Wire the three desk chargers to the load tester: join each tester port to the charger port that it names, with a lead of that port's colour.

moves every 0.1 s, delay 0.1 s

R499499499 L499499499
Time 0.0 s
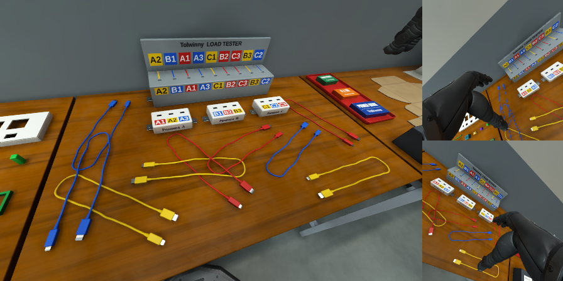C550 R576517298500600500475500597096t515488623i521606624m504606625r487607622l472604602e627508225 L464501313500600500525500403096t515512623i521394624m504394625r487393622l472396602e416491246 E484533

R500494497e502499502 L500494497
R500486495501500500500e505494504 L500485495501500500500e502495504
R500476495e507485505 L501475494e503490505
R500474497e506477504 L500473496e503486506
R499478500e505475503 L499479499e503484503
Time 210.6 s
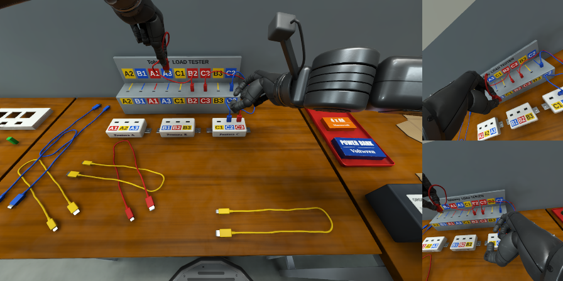C550 R515560332432571519526500596015t517526607i517568608m507543574r490540566l479539559e615523269 L472545353506599509505508400000t515463624i516444626m507455563r490458556l478458551e406512278 E500536

R505498500500498500500 L499561498e492522507
R504498499 L500559499500500500500e496522509
R504498500 L500555499
R503498500500499500500 L500544499
R503497500 L499533498
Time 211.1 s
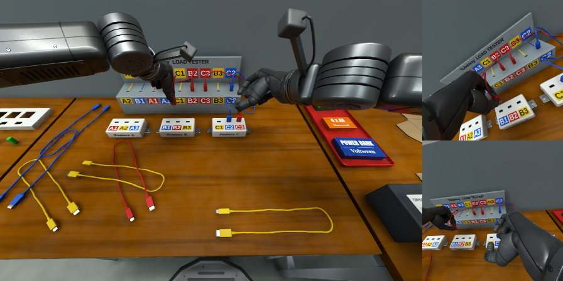C550 R518560332431571517524500597015t517526607i517568608m507543574r490540566l479539559e617524267 L472574353506599509504509400000t515463624i516444626m507455563r490458556l478458551e402522282 E500536

L500517499
L500507499
hold
hold
hold
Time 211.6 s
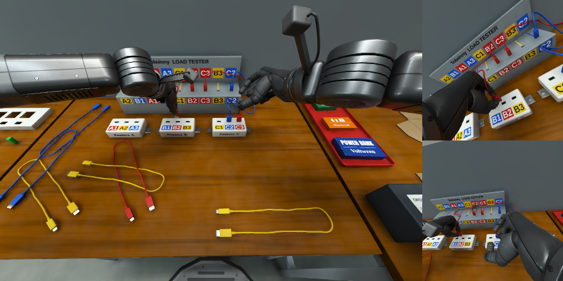C550 R519559332431571516523500597015t517526607i517568608m507543574r490540566l479539559e617524266 L472584353506599509504509400000t515463624i516444626m507455563r490458556l478458551e401527283 E500536

L499504499500499500500
L499509499500498499500
L499511499500497499500
L499509499
L499507499
L500506499e501501501
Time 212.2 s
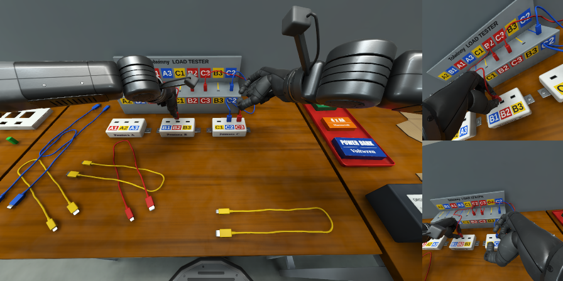C550 R518559332431571516523500597015t517526607i517568608m507543574r490540566l479539559e617524266 L471587353507599509507509401000t515463624i516444626m507455563r490458556l478458551e402529284 E500536

L500505499e502499501
L500504499
R500500499 L499504499
hold
hold
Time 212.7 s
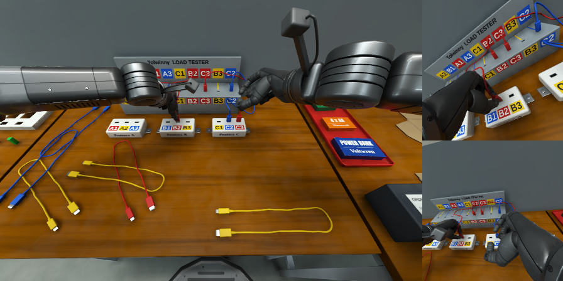C550 R518559332431571516523500597015t517526607i517568608m507543574r490540566l479539559e617524266 L471590353507599509507509401000t515463624i516444625m507455563r490458556l478458551e402529285 E500536

hold
L499502499500499500500t503479492i504520492r500499500l500501501
Lt504471487i506528486
Lt504470486i506529485
L500503499l501500499
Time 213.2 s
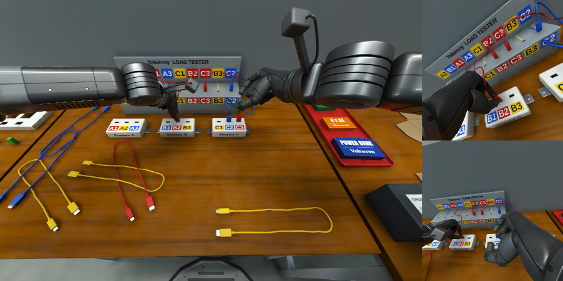C550 R519559333431571516523500597015t517526607i517568608m507543574r490540566l479539559e617524266 L471590354507599510508509401000t515462624i516444625m507455563r490457556l478459552e402529285 E500536

hold
L499504499500499500500
L499505499
L499507499
L499509499499499500500
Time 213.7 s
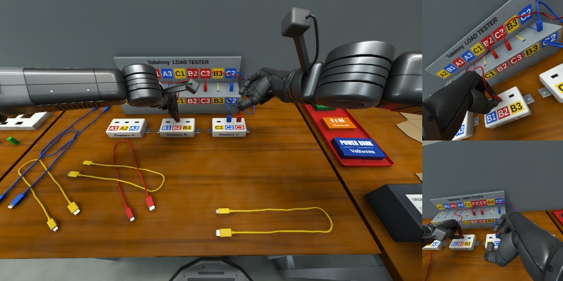C550 R519559333431571516523500597015t517526607i517568608m507543574r490540566l479539559e617524266 L471590354507599510509510401000t514461624i516444626m507455563r490457556l478459551e402529285 E500536

L499511499499498500500
L498514499
L498513499
hold
L498513499
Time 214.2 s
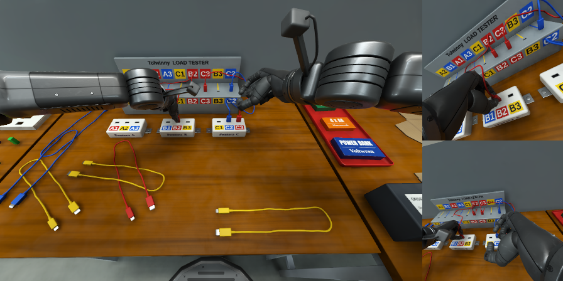C550 R518559333431570517523500597015t517526607i517568608m507543574r490540566l479539559e617524267 L471592354507599511510510401000t514461624i516444625m507455563r490457556l478459551e402531286 E500536

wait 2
L498508499t504476489i505525488
L498503499t503479492i504521491
L499499499t503481493i504519492
L499496499t502483494i503517493
L500495499t502484494i500516493
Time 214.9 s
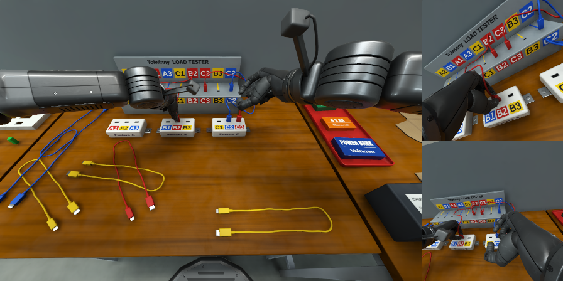C550 R518559333431571516523500597015t517526607i517568608m507543574r490540566l479539559e617524267 L471591354507599510510509401000t515462624i519444626m507455563r490457556l478459551e402530285 E500536

Lt501485495i495514494
hold
Lt504486495
Li501514495
L499497499t503488496i501512496m500500501l500500501
L499499499t503496498i500504498m500500502r500500503
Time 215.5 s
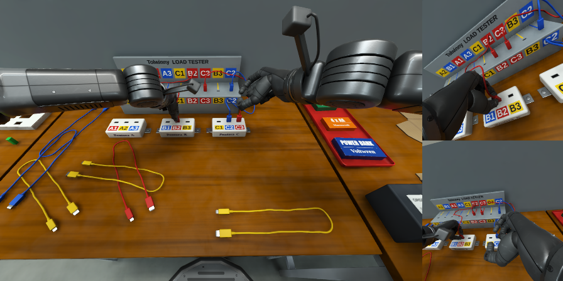C550 R518559332431571516523500597015t517526607i517568608m507543574r490540566l479539559e617524266 L471591353507599509510509401000t513462624i517444626m507455563r490457556l478459551e402530285 E500536

Lt502505500i499495499m500500506r500503506l501502505
Lt502508500i498491499m500501506r500502505l501502508
Lt501508500i498491500
Lm500500502r500500502
R504499498498501500500 L500496499t500502500i500498500m500500502r500500502
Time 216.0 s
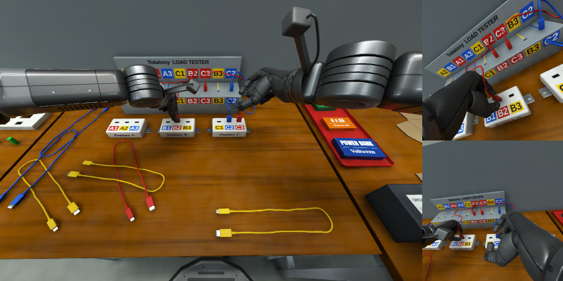C550 R519559332431571516523500597015t517526607i517568608m507543574r490540566l479539559e617524266 L471591353507599510510509401010t515470624i515436625m507456570r490459562l479461559e402530285 E500536

R510498496494503499500 L500489499r500500502
R518496494488506499500 L500477499i500501500m499500502r500500502e502487497
R524495492484508498500 L500468499m499500502r500500502
R527495491482509498500e505492488 L501458498
R529495491481509498500e504492489 L502449497m500500502r500500501
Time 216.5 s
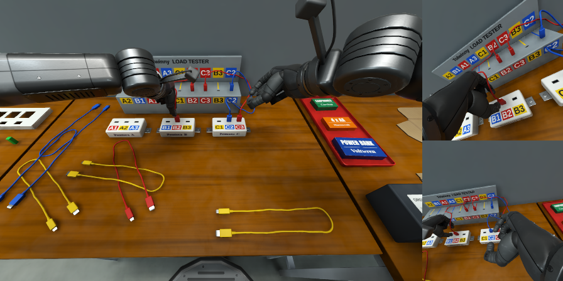C550 R526558330433574510531515594015t517526607i517568608m507543574r490540566l479539559e619522263 L471582353507599510510509401011t515472624i515435625m506456572r490460565l479461559e402526283 E500536

R529496490480509498500 L507447488499501501500
R529495490480509497500 L516455473498502502500
R528495490480509497500 L525471458497503503500m500500501
R528495491481509498500 L530486450496504503500e513481497
R529496491481509498500 L531495447495504503500e516481498
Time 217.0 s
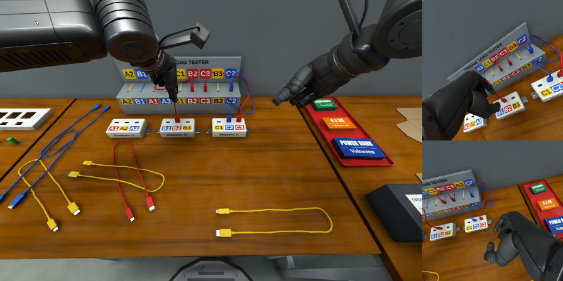C550 R540557325436577496545542578015t517526607i517568608m507543574r490540566l479539559e621520259 L478563342505600507508507400011t515472624i515435625m506456574r490460566l479461559e405516280 E500536

R529496491481509497500 L531499448495504503500
R529496491480509497500 L527499454496503503500
R528496491480510497500 L521500464497502502500
R528497491481509498500e498496500 L513499477498501501500
R527496491482509498500
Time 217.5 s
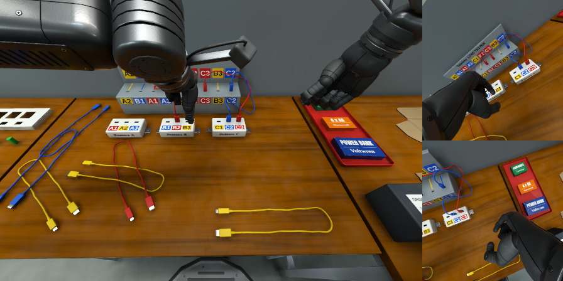C550 R554555321437575481558562553015t517526607i517568608m507543574r490540566l479539559e621520257 L490562321500600501502501400011t515472624i515435625m506456574r490460566l479461559e412508280 E500536

R525496492483508498500
R521497493485507498500
R514498495489505498500
R507498496
R501498498
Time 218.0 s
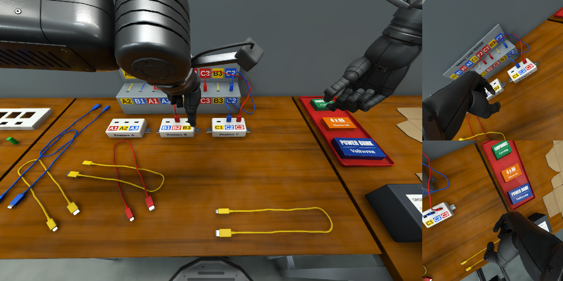C550 R564554317436571471564571530015t517526607i517568608m507543574r490540566l479539559e620519258 L491562320500600500502500400011t515472624i515435625m506456574r490460566l479461559e413508280 E500536

hold
hold
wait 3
R498499499
L498499499
hold
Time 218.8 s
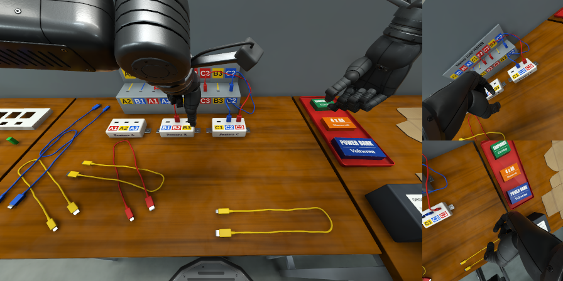C550 R564554317436571471564571530015t517526607i517568608m507543574r490540566l479539559e620519258 L491562320500600500502500400011t515472624i515435625m506456574r490460566l479461559e413508280 E500536

hold
hold
B499500500
B493498500
B482493500
B468488501
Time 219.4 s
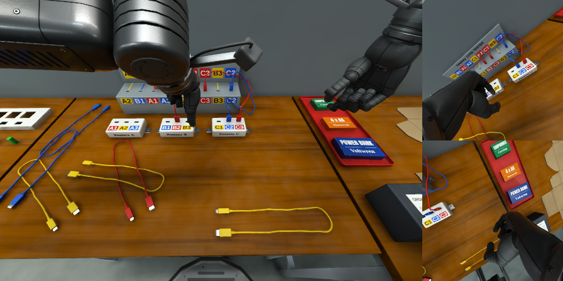C550 R564554317436571471564571530015t517526607i517568608m507543574r490540566l479539559e620518257 L491562320500600500502500400011t515472624i515435625m506456574r490460566l479461559e413508279 E500536

B456484501
B447482500
B441479500
B439478500
B441479501
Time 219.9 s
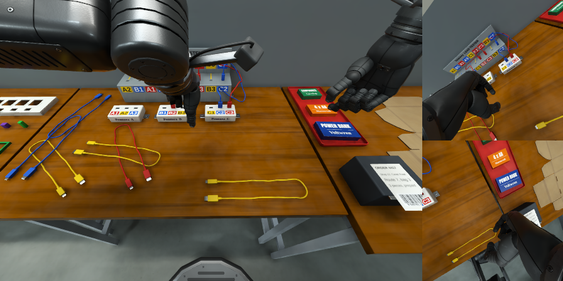C550 R564554316436571471564570530015t517526607i517568608m507543574r490540566l479539559e621519257 L491562319500600500502500400011t515472624i515435625m506456574r490460566l479461559e413507280 E500536

B445481500
B453483500
B462486500
B474491501
B488496500
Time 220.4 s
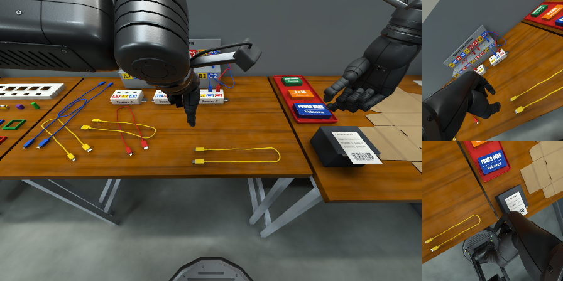C550 R564554318436571471564570530015t517526607i517568608m507543574r490540566l479539559e620519259 L491562320500600500502500400011t515472624i515435625m506456574r490460566l479461559e413508281 E500536

L498501502
hold
hold
hold
hold
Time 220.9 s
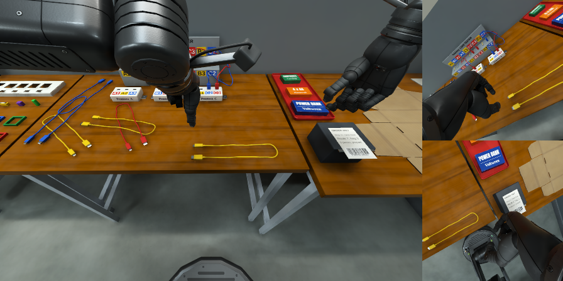C550 R564554317436571470564571530015t517526607i517568608m507543574r490540566l479539559e620518257 L491563320500600500502500400011t515472624i515435625m506456574r490460566l479461559e413508279 E500536

hold
hold
hold
L499499499i500499500
Lt500507502i499491502
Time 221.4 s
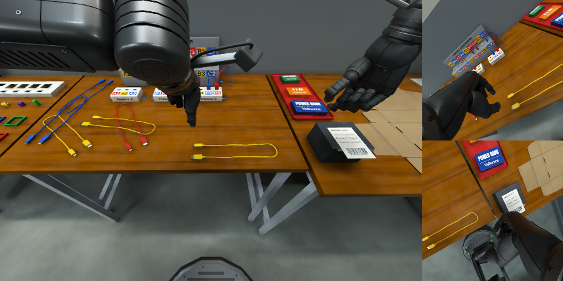C550 R564554317436571471564571530015t517526607i517568608m507543574r490540566l479539559e620519258 L491562320500600500502500400011t515472624i515435625m506456574r490460566l479461559e413508280 E500536

R499498498 Lt500521502i499476502
Lt500533500i500466499
Lt500533497i501469496
hold
hold
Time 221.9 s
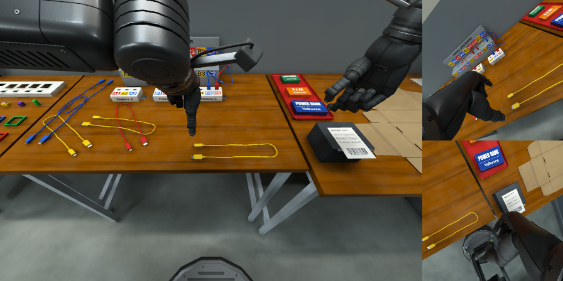C550 R564554317436571471564571530015t517526607i517568608m507543574r490540566l479539559e620519258 L491562320500600500502500400058t515502626i515402626m506456574r490460566l479461559e413508280 E500536

hold
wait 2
Rt500499502i500502503
Rt500493509i498510511
Rt500480517i497524517
Rt500469515i499532512
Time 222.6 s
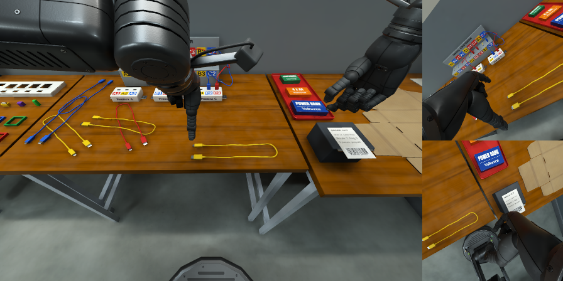C550 R564554317436571471564571530018t517524610i517571612m507544574r490540566l479539559e620519258 L491562320500600500502500400071t515512623i516394623m506456574r490460566l479461559e413508280 E500536

Rt500470507i500525504
Rt498481500i501513499
Rt498492498
hold
hold
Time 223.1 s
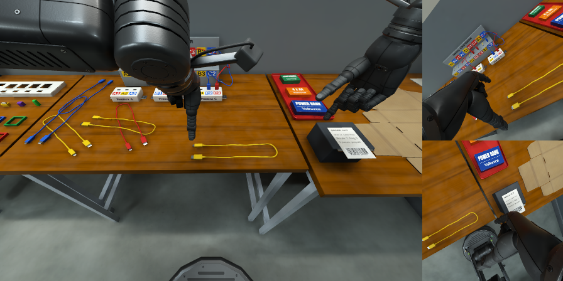C550 R564554317436571471564571530071t516489623i515605624m507544574r490540566l479539559e620519258 L491562320500600500502500400071t515512623i516394623m506456574r490460566l479461559e413508280 E500536

Rt499506501i500498500 L499502499t500495501i499506502
Rt500512501i500493501 L499506499t500489501i499514502
Rt500516501i500489501 L499510499t500486501i500517498
Rt500513500i500491500 L499511499t500488497i500512496
R499498498t500513500i500494499 L498513499t500489491i500509488
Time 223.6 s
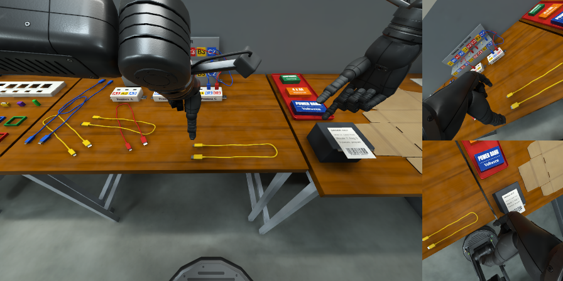C550 R564554317436571471564571530052t515502624i515594627m507544574r490540566l479539559e620519258 L491565320500600500502500400051t515499624i515411624m506456574r490460566l479461559e413509281 E500536

Rt500514500i500492499 L498516499t501487483i501511485
Rt500514500i500490499 L498518499i501511487
R498499498t500512500i500489500 L499519499t501490490i502510493
Rt500509500i500487500 L499521499t500489497i501509499
Rt500508500i500488500 L498521499t501490499i501505500e502507505
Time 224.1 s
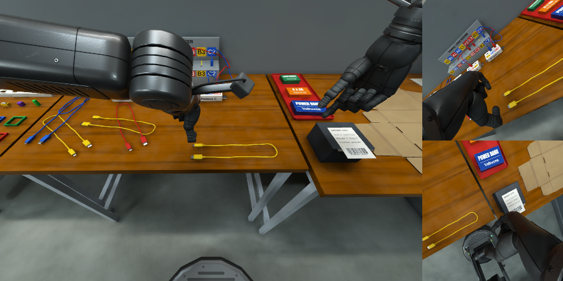C550 R564554317436571471564570530026t515521624i515580625m507544574r490540566l479539559e620519258 L491573320500600500502500400026t517482607i517427607m506456574r490460566l479461559e413512283 E500536

Rt500507500i500488500 L498521499t500497499i500504500
Rt500499500i500498500 L499520499i500502500
Rt501506498i501492498m500500499r500500499l500500499 L499520499t500501500
Rt500502500i500496500m500500501r499500500l500500501 L498518500t500498500
Rt500505499i500494499m499500500l501500500 L498518499500499500500t500499500i500502499
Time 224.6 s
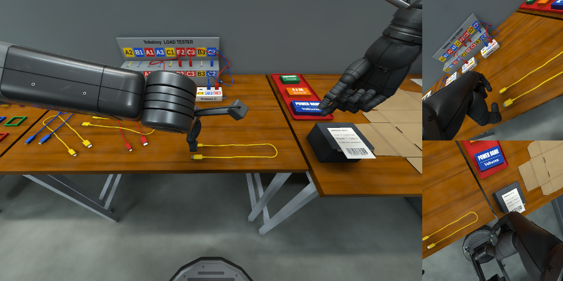C550 R564554317436571471564571530012t516528624i516566624m507544574r490540565l478539559e620519258 L490584320500600500502500400017t517476606i517432608m506456574r490460566l479461559e414516286 E500536

R498498498t500509498i501491498m500500497r500500498l501501498 L498517499t500496499i501505498m500500498r500500498l500500498
Rt500498500i500501500m499500500r500500501l501500500 L499516499t500499500i500501500m500501500r500500501l500501500
Rt500503500i500497500m501500500r501500500l500500499 L499516499i500499501r500500501
R499499499499500500500t500495502i499505502m500500502r500500501l500500502 L499515499m500500501l500500501e503506504
R499499499t500503500i500497500l500500501 L499514499
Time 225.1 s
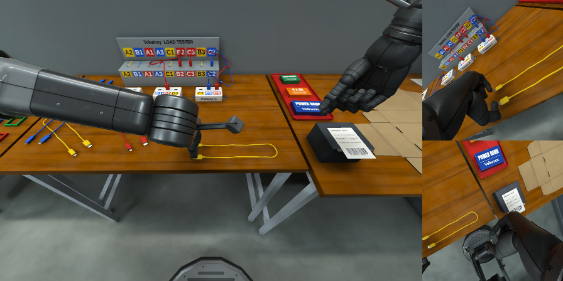C550 R564554316436571471564571530005t515532623i516561624m506543573r490540566l479539559e620519258 L490592320500600500503500400013t517474606i517434608m506457574r490460566l479461559e414521288 E500536

Rt499497501i499503501 L499511499
L499510499
L499507499
R499498498t500498500 L499505499
hold
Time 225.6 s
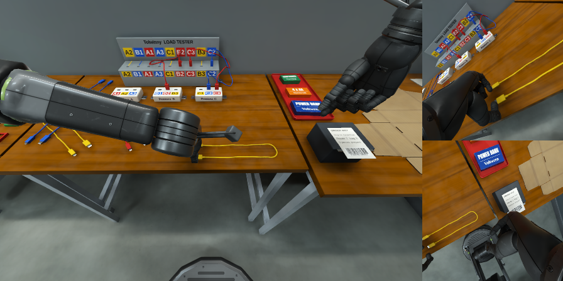C550 R564554316436571470564571529009t515530624i515564626m506543574r490540566l479539560e620518258 L490598320500600500503500400014t517474606i517433608m506457574r490460566l479461559e415524290 E500536

hold
hold
L499508499500501500500
L499517499
L499522499500501500500
L500518499500501499500e503508504
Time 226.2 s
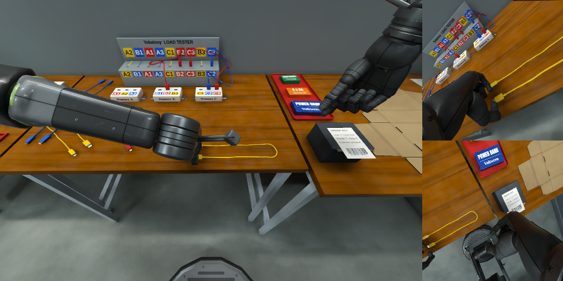C550 R564554316436571470564571529010t515529624i515564626m506543574r490540566l479539560e620519258 L490601320500600500502500400014t517474606i517433608m506457574r490460566l479461559e416526291 E500536

L500514499e502506503
L499511499e503507503
L499506499
hold
hold
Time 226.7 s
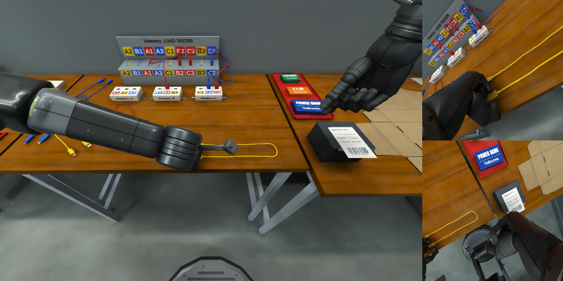C550 R564553316436571470564571529010t515529624i515564626m506543574r490540566l479539560e620518257 L490607319500600500501500400014t517474606i518433607m506457574r490460566l479461559e416529292 E500536

Lt501497500i500502500
Lt501495500i500504500
hold
Li500504501
Lt500498500i500504501
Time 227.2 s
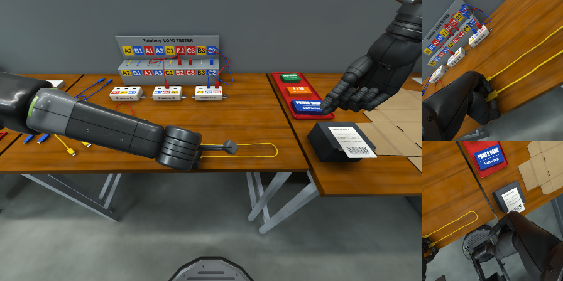C550 R564553316436571470564571529010t515529624i515564626m506543574r490540566l479539560e620518257 L490607319501600500501500400008t518470606i518436607m506457574r490460566l479461559e416529292 E500536

Lt500498500
Lt500498500i501505500
Lt500500499i500502499
Lt500496498i501505498m500500498r500500498l500500498
Lt501492496i501508496m500500497r500500497
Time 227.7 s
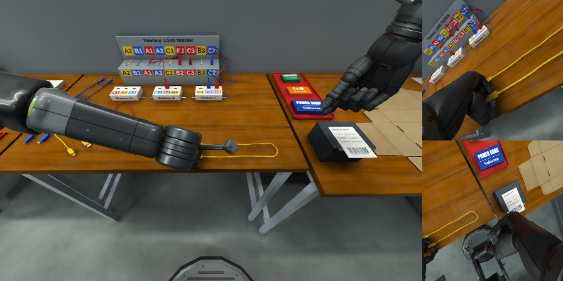C550 R564553316436571470564571529010t515529624i515564626m506543574r490540566l479539560e620518257 L490607319501600500501500400006t518469606i518440607m506457574r490460566l479461559e416529292 E500536

Lt501491496m500500497l501500497
L500497499t501490496i502510496m500500497r500500497
L499492499m500500497r500500497l501499498
L499485499m500500497l501499498
L499478499m500500497r500500497l500500498
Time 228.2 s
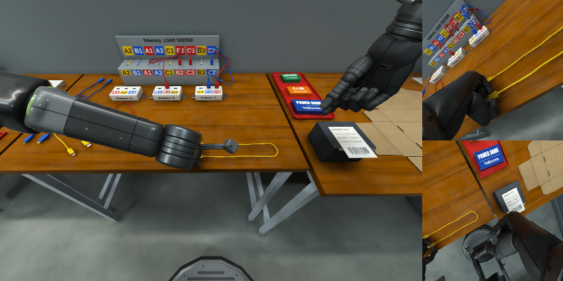C550 R564553316436571470564571529010t515529624i515564626m506543574r490540566l479539560e620518257 L490606319500600500501500400004t518468606i519440608m506456569r490460562l479460556e416528292 E500536

L501469500501500499500m500500497l500500498
R497499499 L502463501501498497500m500500497r500500497l500500498e495482492
R490499500 L506462504502496492500e495485491
R480499501 L511466507503493487500m500499497r499499498l500499498e492490493
R468499501 L513472509504491483500
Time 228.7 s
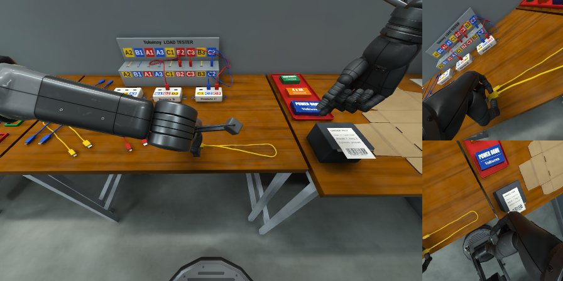C550 R562554317436571470564571529010t515529624i515564626m506543574r490540566l479539560e620518258 L492592321507600502505502400004t518468606i519440608m506456565r491460558l479460553e414523289 E500536

R460499502 L514476511504491482500
R454498502 L514477510504491482500r500499499l500499499
R452498502e474486520 L515478509504491482500
R452499503501500500500e472486520 L515478508504491482500
R454500505e471488520 L515478509504491482500i501510494r500498499
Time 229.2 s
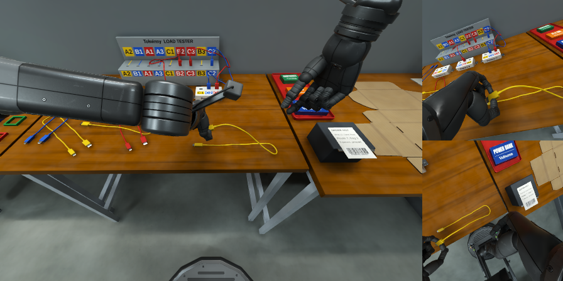C550 R542554318436571470564571529010t515529624i515564626m506543574r490540566l479539560e611514266 L501580326534593511521504402005t518468606i519440608m506455563r490458556l478458551e412523288 E500536

R458502507e472493520 L515478509504491482500
R464504511e473497520 L515478510505491482500
R470506514e475499518 L515479509504491483500
R475508515 L514480508504491484500
R481507513 L512484506503493487500
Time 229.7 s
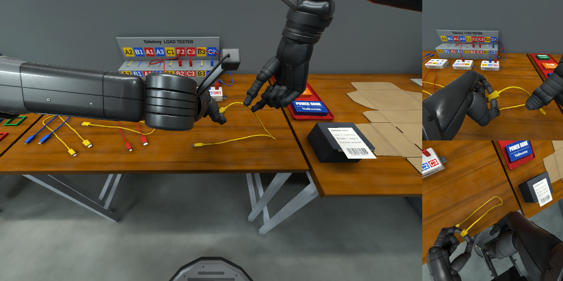C550 R524556323436571470564570530010t515529624i515564626m506543574r490540566l479539560e598510275 L509570331557579523536502407005t518468606i518440608m506455563r490457556l478458551e412525289 E500536

R487506510 L509488504503495490500
R493502506 L506493502502497494500
R497500502
R499499500 L501497499
hold
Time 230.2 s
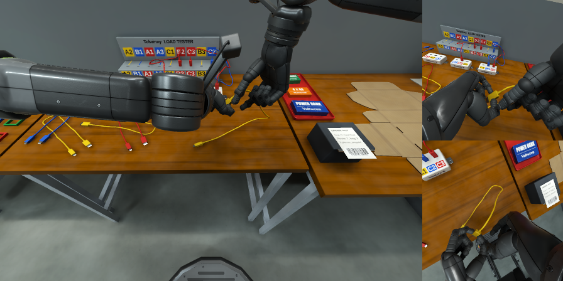C550 R520558327436571470564571530010t515529624i515564626m506543574r490540566l479539560e592511279 L513566333564571530542500409005t518468606i518440608m506455563r490457556l478458551e415527290 E500536

hold
hold
hold
hold
hold
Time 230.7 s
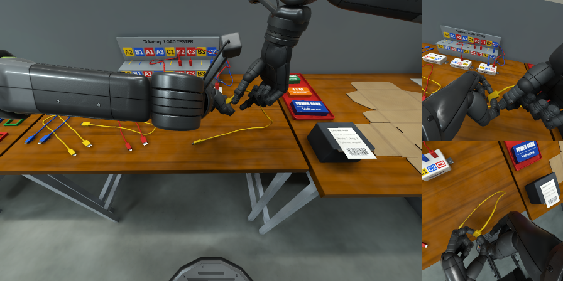C550 R520558327436571470564571530010t515529624i515564626m506543574r490540566l479539560e592511279 L513566333564571530542500409005t518468606i518440608m506455563r490457556l478458551e415527290 E500536

R501499498
hold
hold
hold
hold
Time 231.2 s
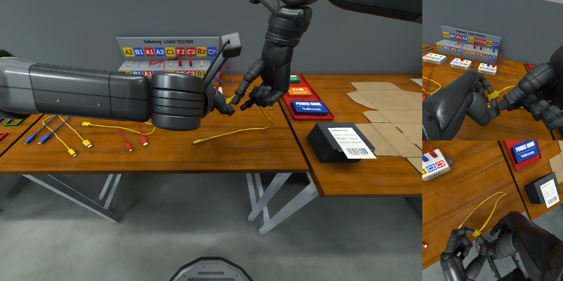C550 R520558327436571470564570530010t515529624i515564626m506543574r490540566l479539560e593511279 L513566333564571530542500409005t518468606i518440608m506455563r490457556l478458551e415527290 E500536

R495501505499500501500t500502500i500499500
R491504511498499502500 Lt501492496i502509495
R488505514
R489504512499500501500 L499500500500500499500t501493497i502508496
R490503509 Lt500493497
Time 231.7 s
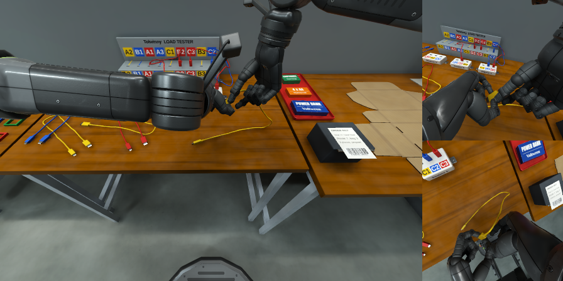C550 R517560331435569468563572529008t515530624i515563626m506543574r490540566l479539560e589513282 L513566333564571530542500409005t518468606i518440608m506455563r490457556l478458551e415527290 E500536

R492502507 Li501507496
R495501504 Lt500494497
hold
hold
R500499499t500502500i500497500
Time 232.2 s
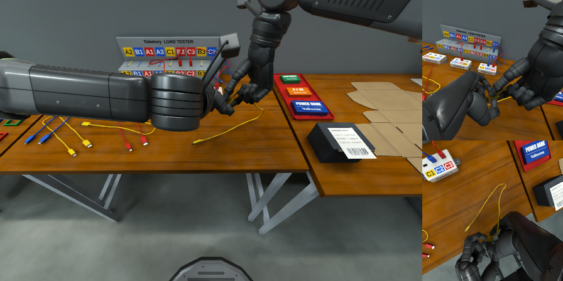C550 R514561334435569469563572528008t515530624i515563626m506543574r490540566l479539560e586514285 L513566333565570530542500409005t518468606i518440608m506455563r490457556l478458551e414527290 E500536

Rt500504500i501494500
Rt500504500
Rt500504500i501494500
Rt500504500i500494500
Rt500504500i500499500
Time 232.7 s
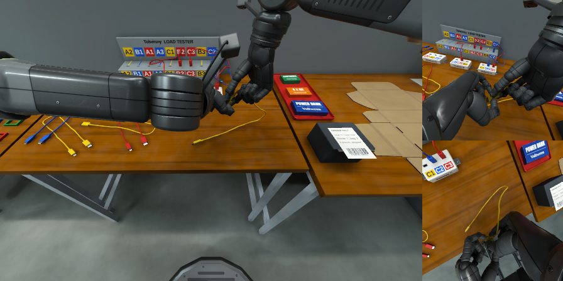C550 R514561334435569469563572529001t515535624i516557626m506543574r490540566l479539560e586514285 L513566333565570530542500409005t518468606i518440608m506455563r490457556l478458551e414527290 E500536

Rt500502500i501495499
Rt501508498i502490497m500500499r500500499l500500499
Rt501512496i502485495m500500497r500500497l500500497
Rt501514495i502484494l501500497
Rm500500497r500500497 Lt500496498i501505497
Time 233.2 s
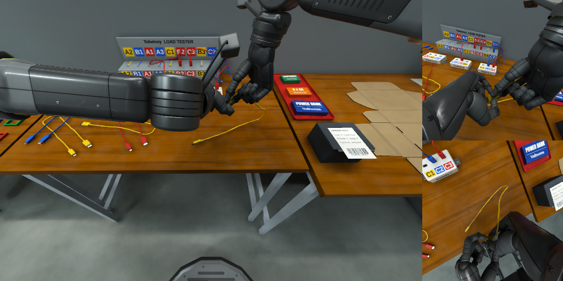C550 R514561334435569469563572529000t515537625i516556626m506544572r490540564l478539558e586514285 L512566333565570530542500409005t518468606i518440608m506455563r490457556l478458551e414527290 E500536

Rm500500497r500500497l501501498 Lt500499499i500502499
Rm500500497l501501498 Lt500501500i500499500
Rm500500497r500500497l500500498 Lt500502500i500499500
Rm500500497r500500497l500500498 Lt500503500i500498500
Lt500503500i500497500
